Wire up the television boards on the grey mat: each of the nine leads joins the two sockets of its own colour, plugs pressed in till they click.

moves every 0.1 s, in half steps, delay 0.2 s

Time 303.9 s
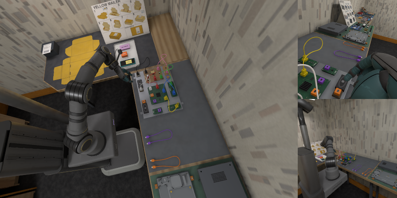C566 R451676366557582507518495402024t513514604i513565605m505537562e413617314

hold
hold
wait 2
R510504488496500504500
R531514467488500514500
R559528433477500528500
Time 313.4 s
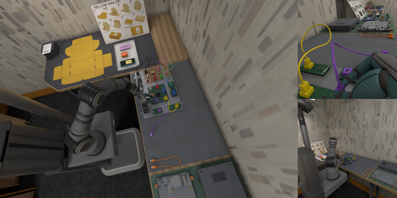C566 R482711342575564515520500402003t514528604i514549605m505538552e425622313

R502510498490504498500
R502512500
R502512500
R502510498
R502508498
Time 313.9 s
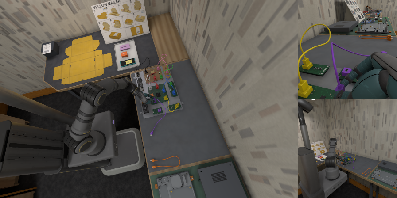C566 R483712342576564511518496402003t514528604i514549605m505538552e425625314

hold
hold
R502502498500500500500
hold
hold
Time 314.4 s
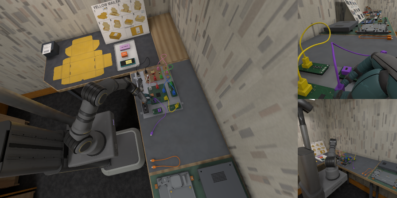C566 R483713342576564511518495402003t514528604i514550605m505538552e426626315

R502504498496496510500t501517494i503483493m500500501
R502504500492494518500t502523491i504477489
R506506500487490526500
R508506500487490530500i502477488
R510506500489492532500
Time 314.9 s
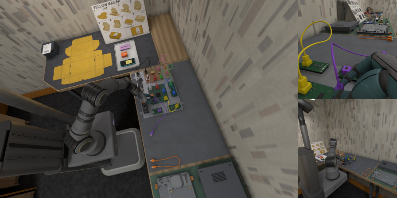C566 R483713342573568511520494402002t515529604i515549605m505538553e426625314

R508506500491496532500
R502508500
R494510500498498514500t499523490i504477489m500500499
R490512498
hold
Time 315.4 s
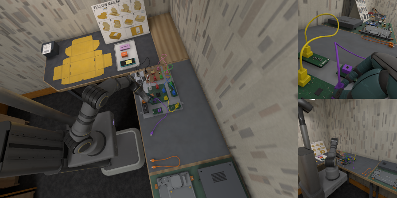C566 R483714342559580508525492404002t516529604i514549605m505538553e428624311

R500512500
R506510500
R508510500
hold
Rt498522490
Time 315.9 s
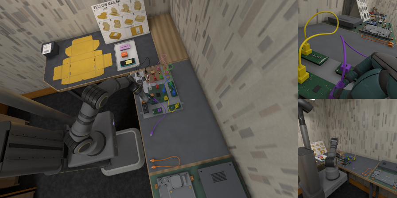C566 R482714342558581509526492404001t516529604i514549605m505538552e428624311

R504510500
hold
hold
R506512500498500502500t498527487i505470483
R506514500498498502500t499529485i506469481
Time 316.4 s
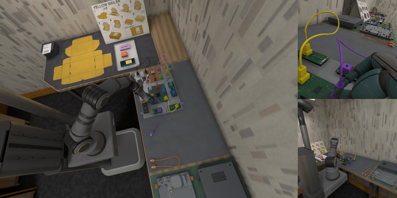C566 R483714342558581509526492404001t516530604i514550605m505538552e429624311

R504516500
R500514500498498502500t499529485i506469481
R498514500498498502500
R498514500
R500516500
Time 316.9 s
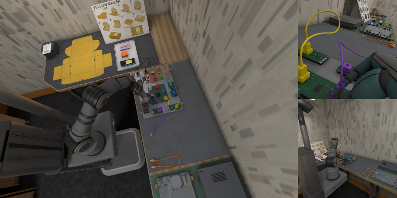C566 R483715342558581508527491404001t516530604i514549605m505538552e429625311

R504518500
hold
Rt501530484i506469482
hold
hold
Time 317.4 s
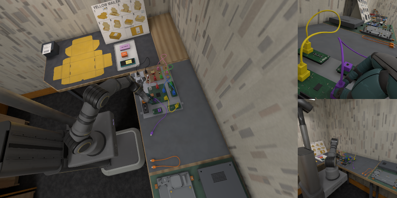C566 R483716342558581508527490404001t517530603i514549605m505538552e429625312

R502504500t500516494i503483493
R500496498500500500500t499500500i500499500
R498492498t499499500i499500500
R494488496t499498500i498501500
R484482496t499498499i499501499
R474476493t500498499i500502499
R468466491498498502500t498491500i500509499m500499504
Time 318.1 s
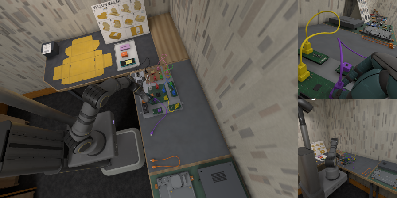C566 R482715342558581508527490404005t517528604i513552606m505538552e428624311

R470454491496498504500t498487501i500512500m500499503
R476438486492494510500t497489501m500498506
R484420482488492516500m500499506
R494402476484488524500m500500505
R501388474479484530500m500501504
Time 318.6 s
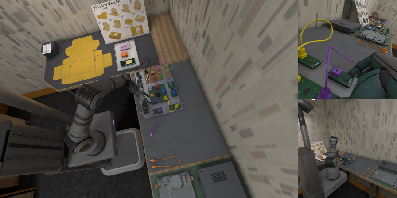C566 R476706340555583507529488405021t514516604i513563605m505536557e425618308

R505380470477482534500t499499500
R507378468475480536500
R509386460473480537500
R509400450473480537500
R511424432473480537500
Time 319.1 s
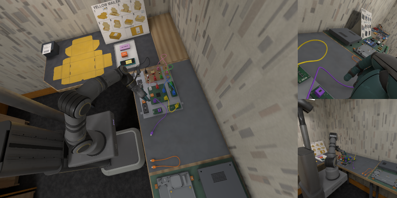C566 R476685335537593500543483411024t513514604i513564605m505537562e419607296

R512448416473480537500
R514470398473480537500
R516486386473480535500
R516502382473480535500
R516514386473478535500
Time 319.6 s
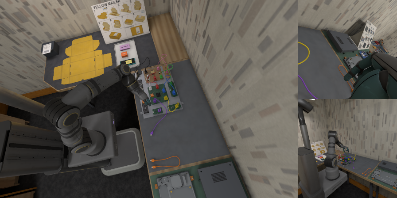C566 R477672320513598486559481422024t513514604i513564605m505537562e413601286

R514536402473478537500
R512558420473480537500
R511584440473480537500
R509604454473480537500
R509618464473480535500
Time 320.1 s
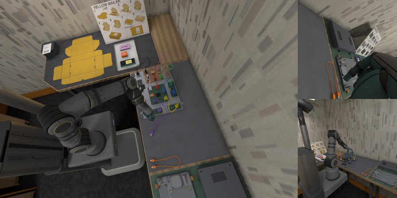C566 R479678299492595468574484434024t513514604i513564605m505537562e411599281

R507624468473480535500
R507622474477480534500
R504616476479482530500
R502600482484486524500
R502582486488490516500
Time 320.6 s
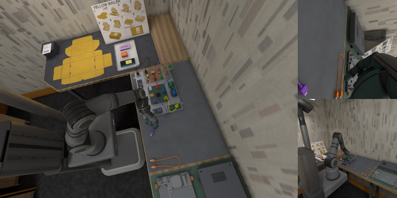C566 R480700292475583450585493447024t513514604i513564605m505537562e426607286

R500558492494494510500
R500538494
hold
hold
hold
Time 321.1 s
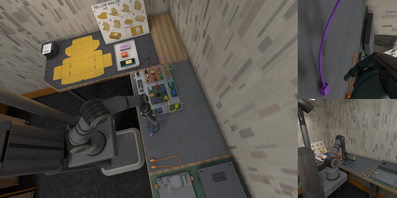C566 R480714290471577443588498453024t513514604i513564605m505537562e436615290

hold
R500520498t500503500i500499500
R498538496500498498500t500505500i500496500
R498546494
R496540494t500504500i500496500
R498524496t500503500i500497500
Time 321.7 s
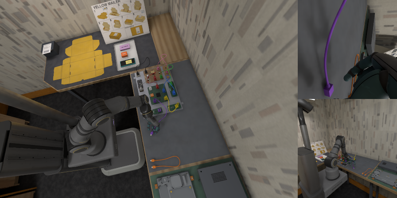C566 R480717289471577443588498453021t513516604i513563605m505537562e437617291

Rt500503500i500497500
Rt500503500i500497500
R500502498t500504500i499497500
Rt501504500i500497500
Rt501504500i500497500
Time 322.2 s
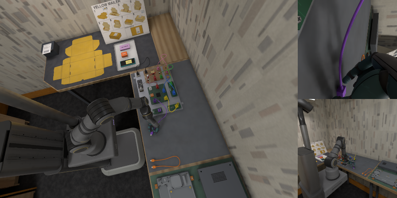C566 R480722289472577443588498453015t512520604i513558605m505537562e439620292

Rt501504500i500496500
Rt502504500
Rt501505500i500496500
Ri500496500
Rt501505500i500496500
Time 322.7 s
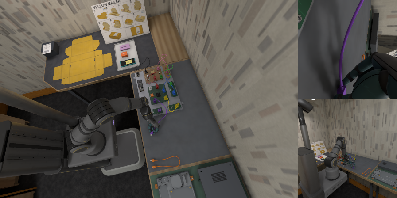C566 R480722289472577443588498453008t511524604i513553605m505537562e439620292

Rt501505500i500495500
Rt501501500i500497500
Rt502505498i501495498
Rt502510496i502490496m500500497
R500498498t502513496i502488495
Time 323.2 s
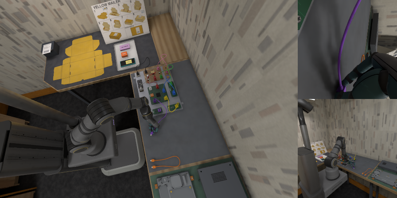C566 R480722289472577443588497453004t511527605i513551606m505537562e439620292

R500490500
R500476500502502498500m500500497
R502460502506504494500t501508498i501492498
R502448506510508488500t501505499i501496499m500500497
R504438510516512480500m500500497
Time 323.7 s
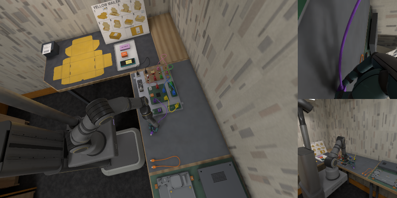C566 R480720289472577443588497453002t512528604i513550605m506537558e439619292

R504434514521516474500
R506432518525518468500
R506434520527520465500
R506436520527522463500
R506436520529522461500
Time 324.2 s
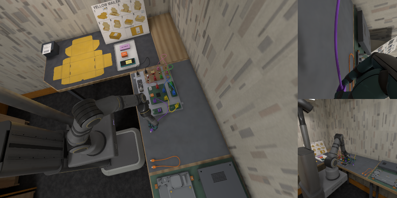C566 R481708292480587456583491445003t512528604i514551605m506537555e431611288

R506436522529522463500
R506440522529522463500
R507444526529524463500
R509454530529524463500
R511464538529522463500
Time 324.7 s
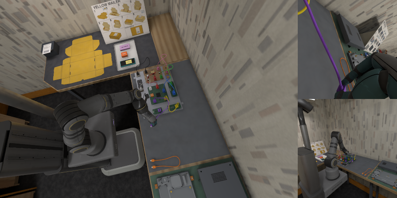C566 R482696297500597475570482430003t512528604i514551605m506537555e421604284

R513476544529522461500
R515488552529522461500
R515496556529522463500
R517500558529522463500
R517506556529522463500
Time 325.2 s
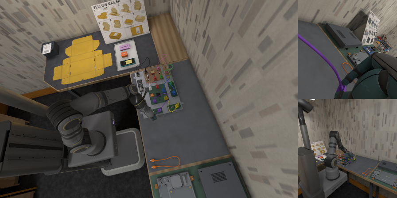C566 R485690306523597493552481417003t512528604i514551605m506537555e417602284

R515512554529522463500
R513522548529520461500
R511534542529520461500
R509546536529520463500
R507554532529522465500
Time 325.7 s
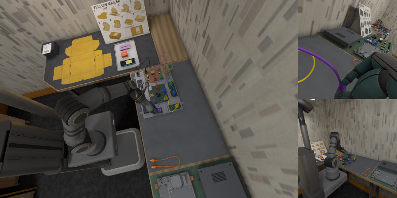C566 R489692317547588505535487407003t512528604i514551605m506537555e420605289

R507558526527520467500
R506560522521516472500
R504556514514512480500
R502552508508508488500
R500544502506504494500
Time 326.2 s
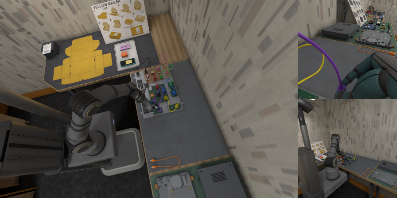C566 R491703324567573512521497402003t512528604i514551605m506537555e426612298

R500534500
R502520498
R502510498
hold
hold
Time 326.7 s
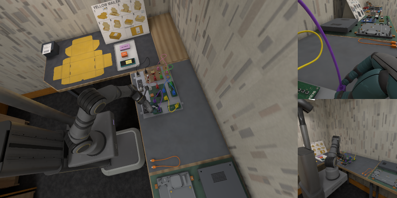C566 R491710325570570512518499402003t512528604i514551605m506537555e430617302

hold
R500504500502502502500
R498508500504506502500
R498510500
R500510500
R500508500
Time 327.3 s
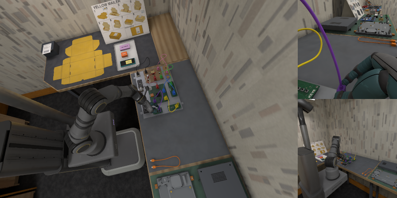C566 R491711325570570512517500401003t512528604i514551605m506537555e430618303

R500508498
R500506498
hold
hold
Rt500506498i500494498
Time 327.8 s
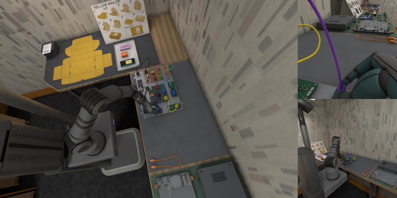C566 R491713325570570512515501401003t512528605i514550605m506537555e431619303

Rt501508498i501492498
Rt501509497i501491497m500501499
R502502500498498506500t501515495i502485495
R502504500494496514500t502522490i504478489
R506504500490492522500t503524489i505476488m500500499
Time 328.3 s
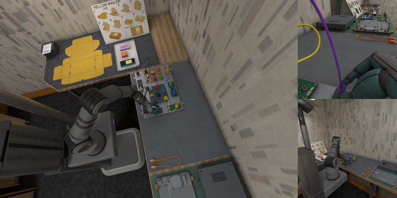C566 R491713325570570512515501401003t513528604i513550605m506537554e431619303

R508506502487490528500t502524489i505476488
R510508502489492526500m500500499
hold
R502510500t501523490
R494510500
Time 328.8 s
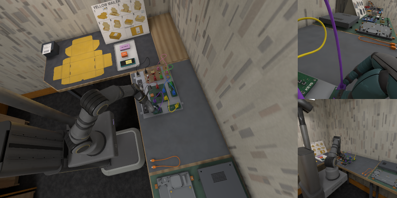C566 R492713325559580510520497402001t513530604i513550605m506538553e432619302

R490510498
R490510498
R496510500
R502510502
R506510502
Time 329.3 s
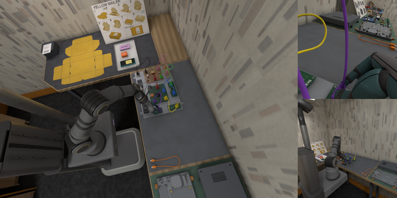C566 R491714325558581509521497402002t513529604i513550605m506538553e432619301

hold
hold
hold
hold
R500500500t499512496i502487495
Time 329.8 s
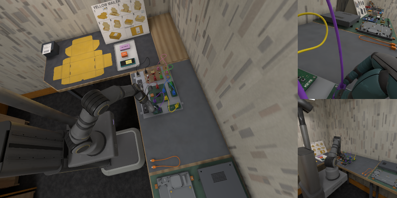C566 R491714325557581509521497402002t513529604i513550605m506538553e433619302

R500494500500500500500t500499500i500499500
R496492498i500501500
R492488498t500498500i500501500
R482484496i500501500
R474476493t500498500i500502500
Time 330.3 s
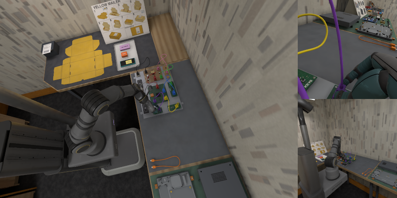C566 R491714325557581509521497402005t513528604i513552606m506538553e432619301

R468464493t500492500i500509499m500499503
R468450493t500491500
R474426493i500506500m500499506
R480406496m500499506
R488384496m500500505
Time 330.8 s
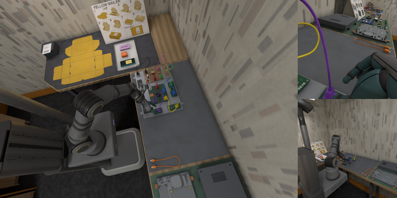C566 R486707324557581509521497402015t513520604i513560605m506537556e429614299

R494372498m500500503
R498372498
R500384498
R502410498
R502436498
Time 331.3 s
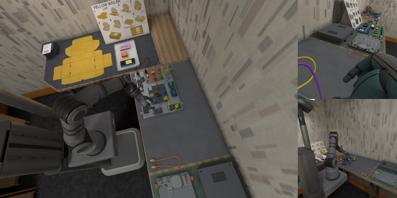C566 R484685324557581509521497402018t513518604i513561605m506536562e418604290

R502462498m500500501
hold
hold
hold
hold
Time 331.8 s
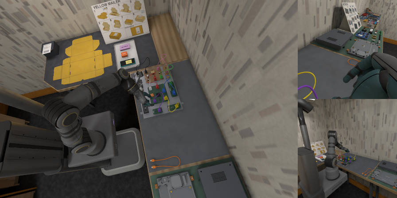C566 R484674324557581509521497402018t513518604i513561605m506536562e413601286

hold
hold
hold
R502502500
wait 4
B496498500
B486491500
